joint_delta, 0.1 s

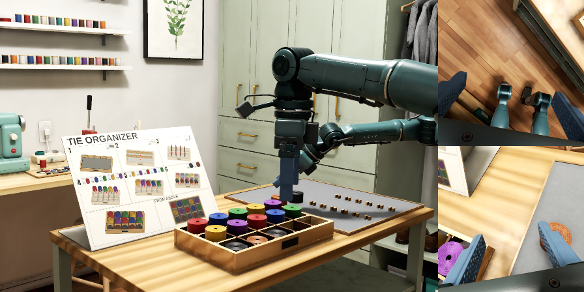R joints 105 67 -109 88 -106 45 31, 620 -429 108, 71 -2 -70, -3 -100 0, 68. L joints 125 26 -113 69 -59 97 -142, 533 183 242, 0 0 -100, 0 -100 0, 110. Torso joints 270. Base. Camera 457 1022 443, 23 -96 -16, -97 -24 2

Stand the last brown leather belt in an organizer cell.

R494508492433552477426501 L499500499501499498500500 T501 B500500500
